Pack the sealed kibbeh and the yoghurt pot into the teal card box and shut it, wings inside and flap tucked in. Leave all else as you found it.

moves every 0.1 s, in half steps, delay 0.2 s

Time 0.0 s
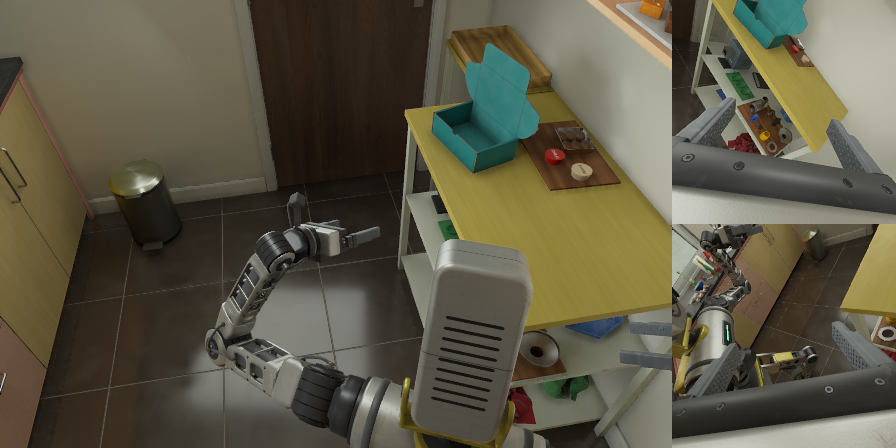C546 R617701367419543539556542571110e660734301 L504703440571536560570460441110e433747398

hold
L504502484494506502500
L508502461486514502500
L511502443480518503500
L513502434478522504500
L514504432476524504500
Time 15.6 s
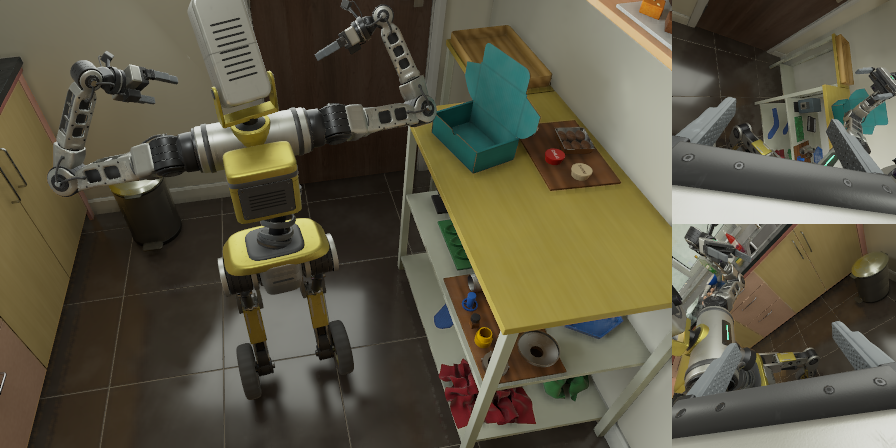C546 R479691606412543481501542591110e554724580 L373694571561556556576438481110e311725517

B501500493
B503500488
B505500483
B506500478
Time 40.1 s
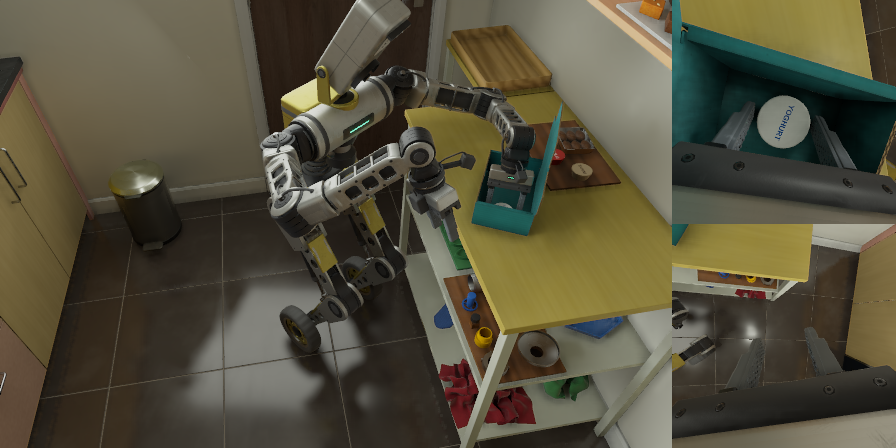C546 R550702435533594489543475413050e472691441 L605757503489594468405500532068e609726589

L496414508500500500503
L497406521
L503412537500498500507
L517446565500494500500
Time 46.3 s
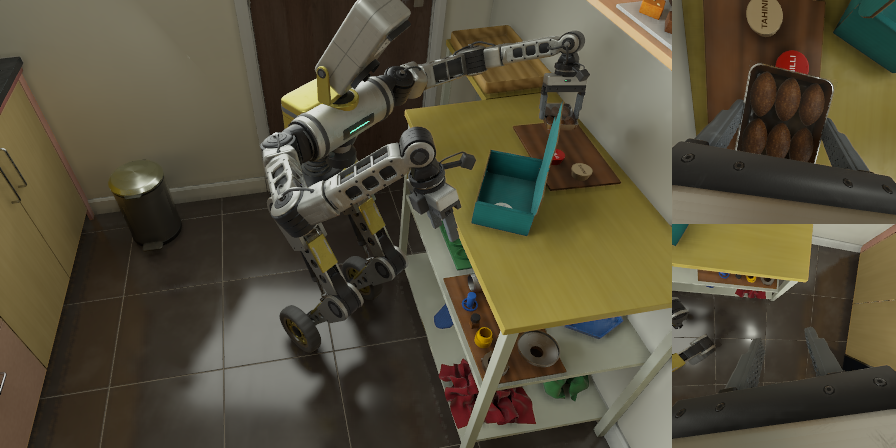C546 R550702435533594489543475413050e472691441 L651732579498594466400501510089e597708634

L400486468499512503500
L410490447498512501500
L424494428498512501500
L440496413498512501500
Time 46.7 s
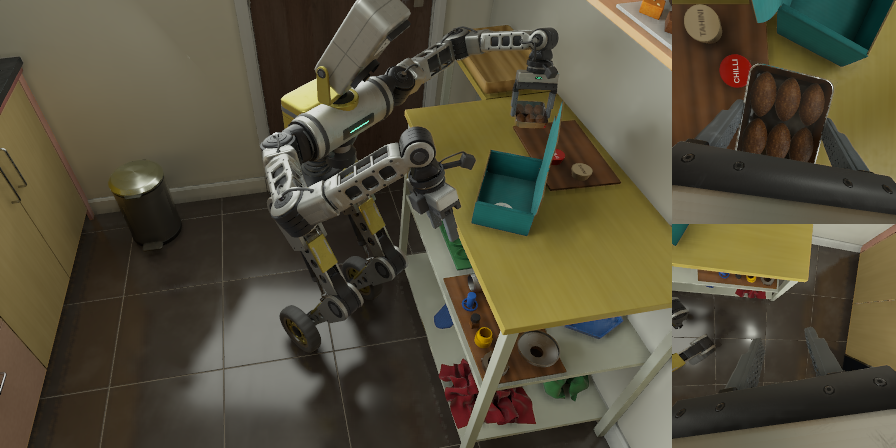C546 R550702435533594489543475413050e472691441 L632729574495594467402500517089e589703642

L453496404498512501500
L461496398498510501500
L465496396500510500500e558534406
L466498398500512500500
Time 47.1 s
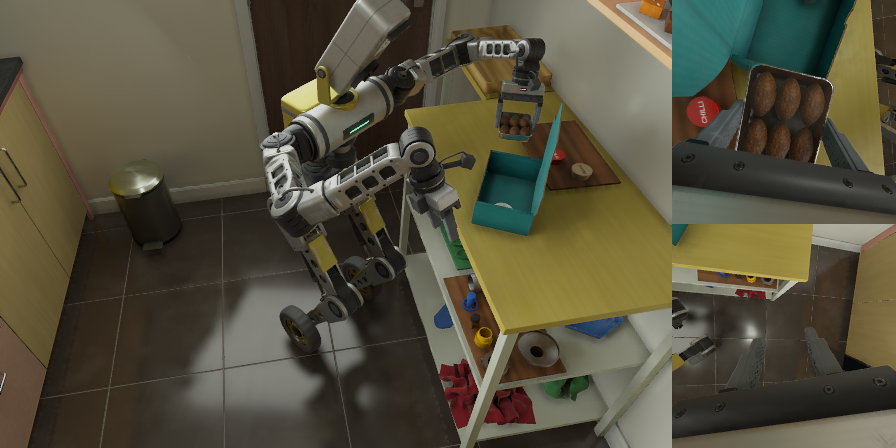C546 R550702435533594489543475413050e472691441 L618729552491594467404500526089e600710630

L469504403500512500500
L476518413498508501500
L488530431498506501500
L502540456
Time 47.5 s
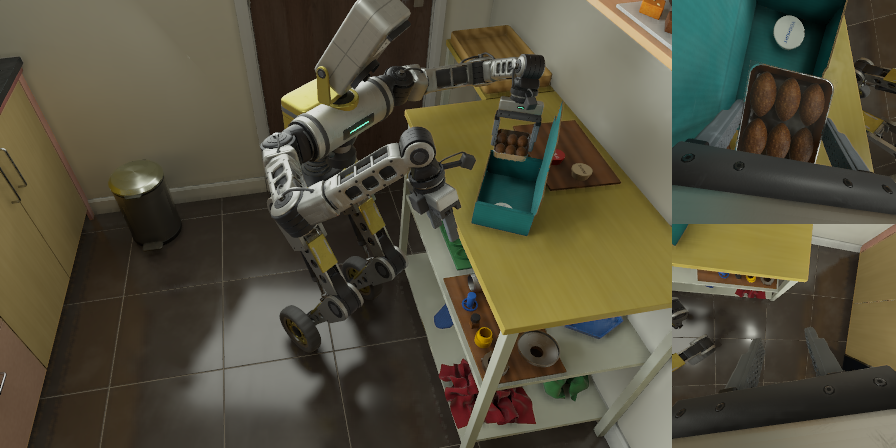C546 R550702435533594489543475413050e472691441 L612729533489594468406500534089e608716610

L506536477
L504518492
hold
L500498500
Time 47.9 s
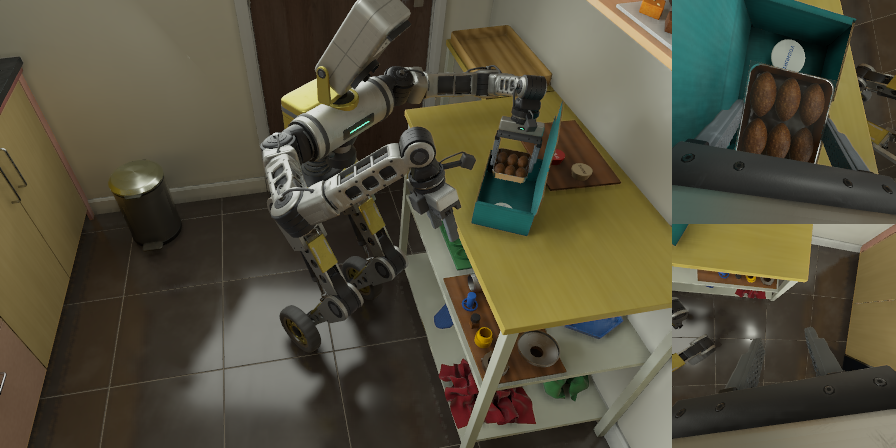C546 R550702435533594489543475413050e472691441 L612737524488594468406500535089e609719605

hold
L501510502
L503532501
L506552498
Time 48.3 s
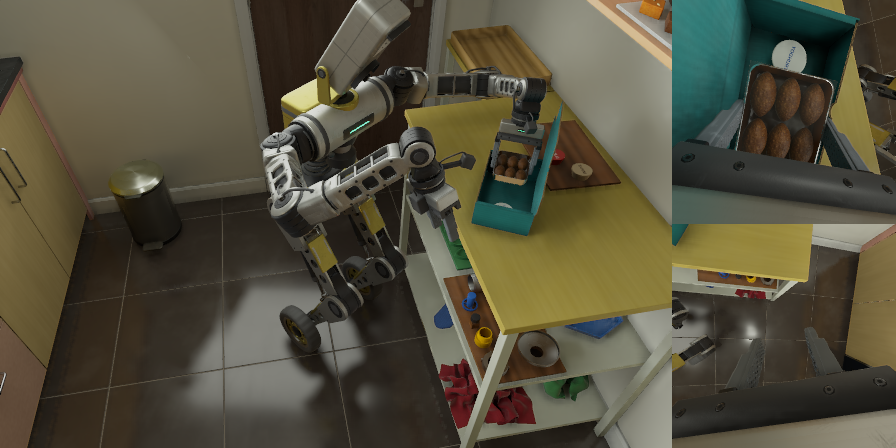C546 R550702435533594489543475413050e472691441 L612738524488594468406500535089e609719606

L505560497
L503558498
L502548499
L502538499
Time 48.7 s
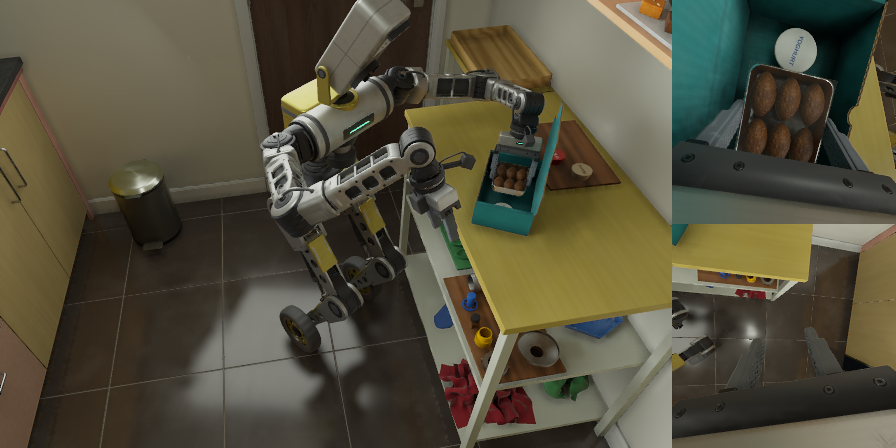C546 R550702435533594489543475413050e472691441 L613750524488594468406500535089e607723608

L500532500
L501524502
L501512502
L500502500500500500513
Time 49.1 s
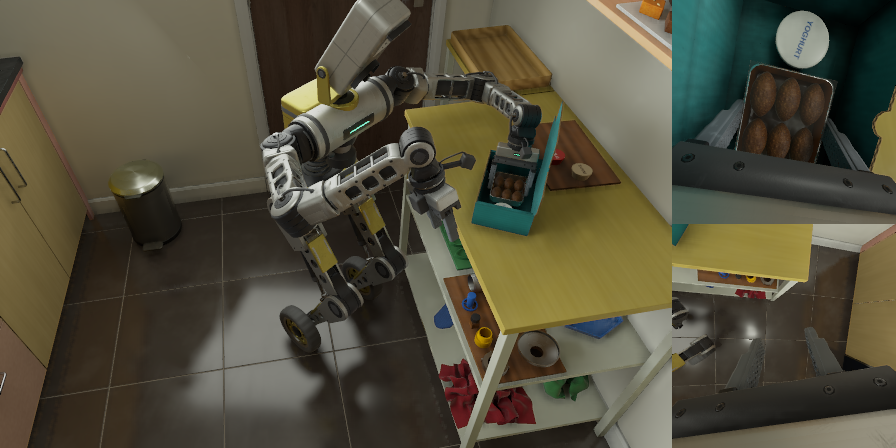C546 R550702435533594489543475413050e472691441 L613758524488594468406500535089e607725610

hold
hold
hold
hold
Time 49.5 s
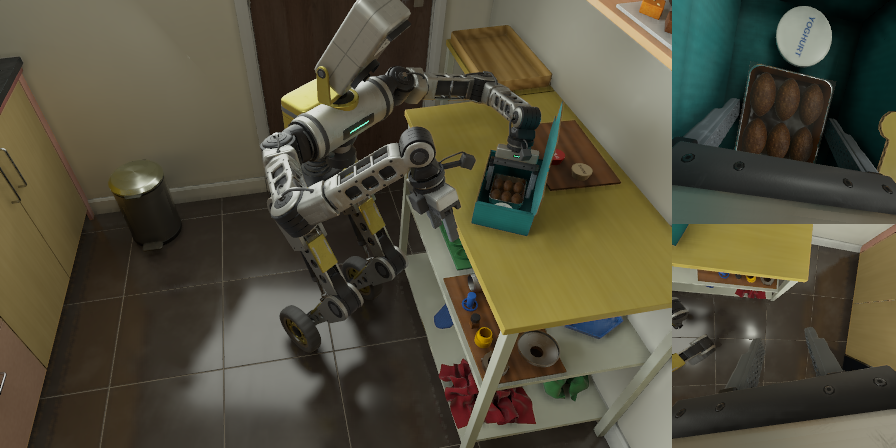C546 R550702435533594489543475413050e472691441 L613758524488594468406500535102e606725610

hold
L500480500
L500456500
L498434501
L495422503500500500496
L493412507501500497500
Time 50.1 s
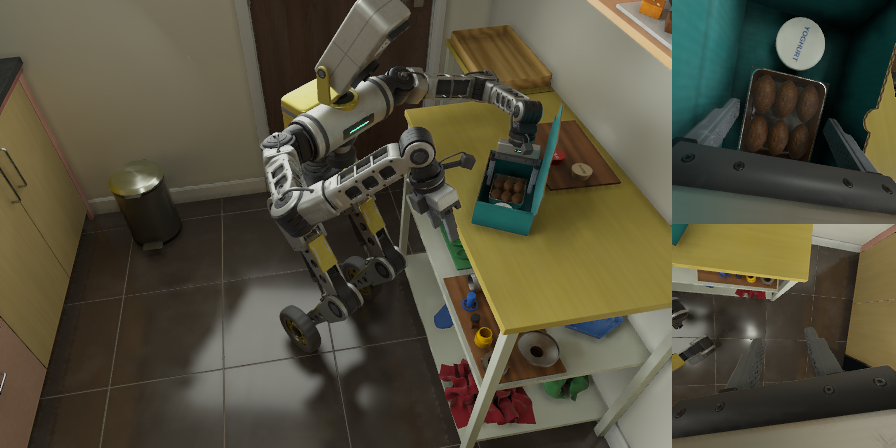C546 R550702435533594489543475413050e472691441 L613747524488594468406500535098e607723608

L488408508501500494474
L485408503500504486500
L482416498499506477478e509450477
L484432494499506474500e507442488
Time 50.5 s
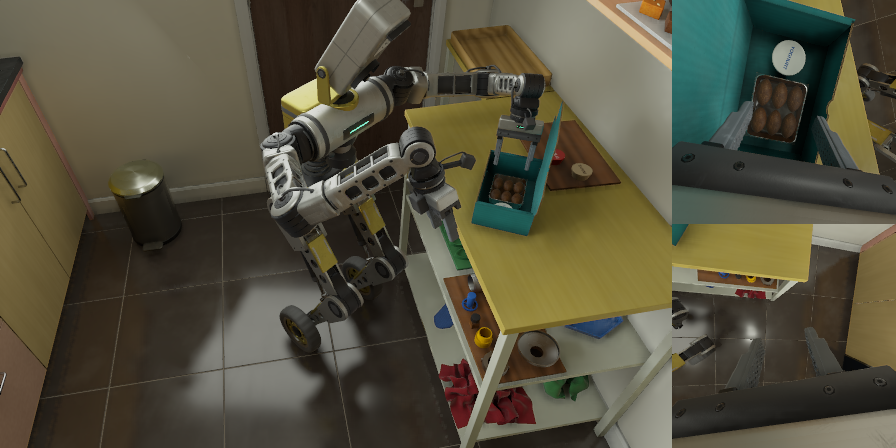C546 R550702435533594489543475413050e472691441 L611730525493594468407505536072e610716604

L488448496502506477500e502454489
L493472497501504487500e501474490
L498492497499502496500
hold
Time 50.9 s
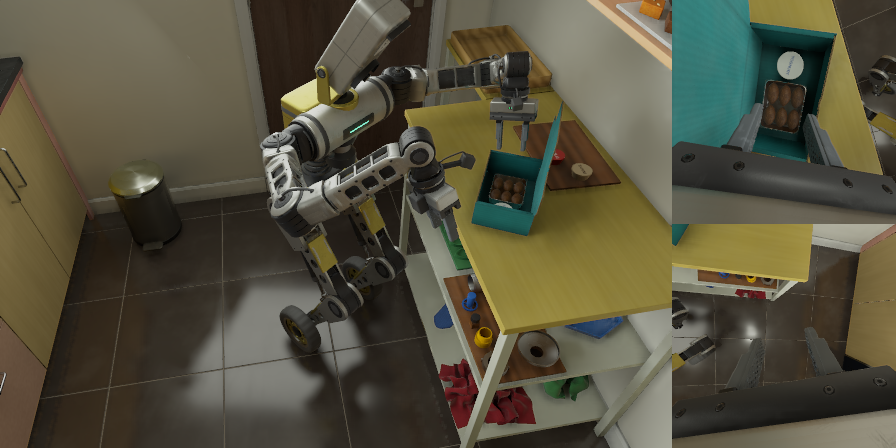C546 R550702435533594489543475413050e472690441 L608718524507595468411520540050e610706601

L500500500
B500500501
B500500509
B500500522
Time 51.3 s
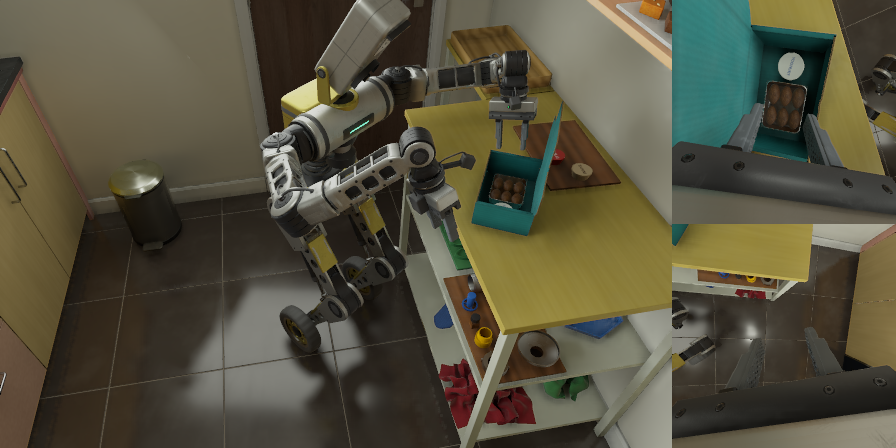C546 R550702435533594489543475413050e472691441 L608718524507594468411520540050e610706601

R501500502 L501500502 B500500538
R504500502 B500500551
L501500502 B500500561
L501500502 B500500567
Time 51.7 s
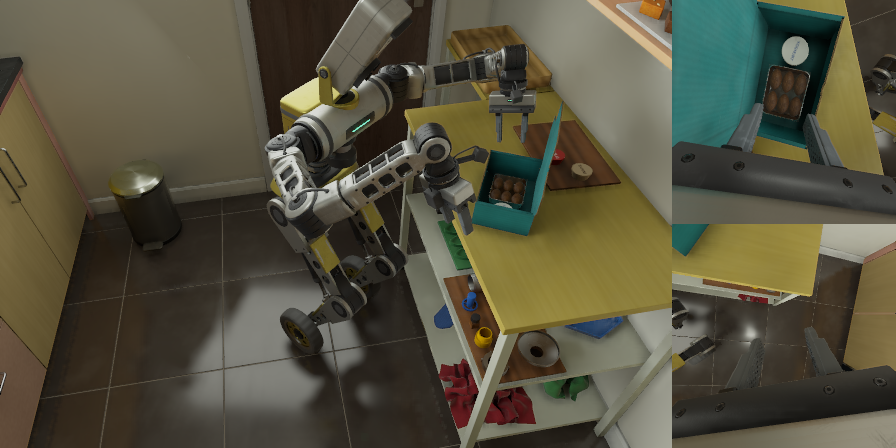C546 R563702442534594493552475418050e485691440 L611718537510594469407520531050e605706614

B500500569
B500500567
B500500560
B500500550
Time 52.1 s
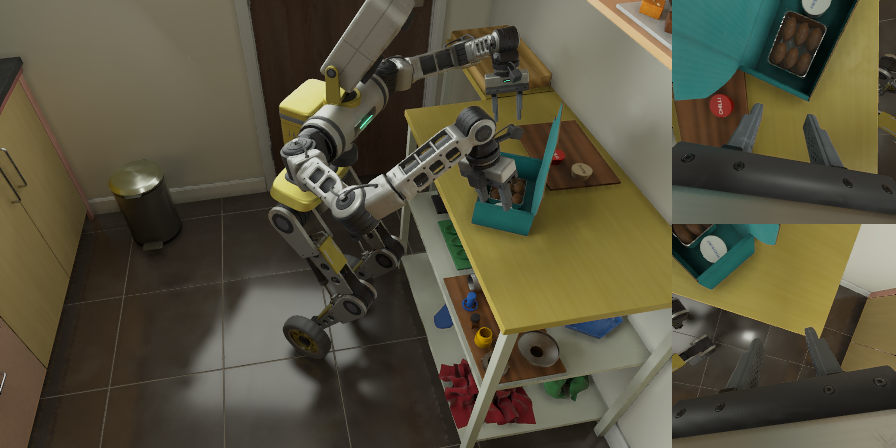C546 R586702460535594500567475431050e510691442 L613718563516594471403520511050e592707637

B500500536
B500500521
R498500498 L500500498
R497500496 L499500496
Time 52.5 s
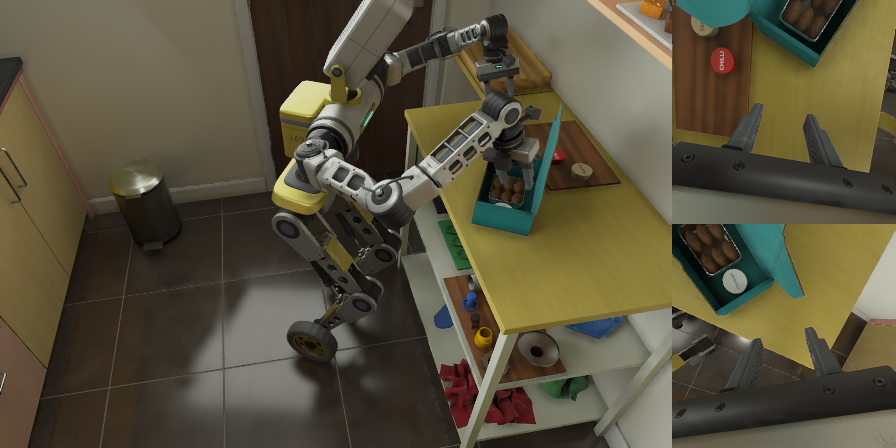C546 R597702473534594504575475439050e524690445 L612718578520594473402520499050e582707649

hold
hold
hold
L516488483500508498500e508484487
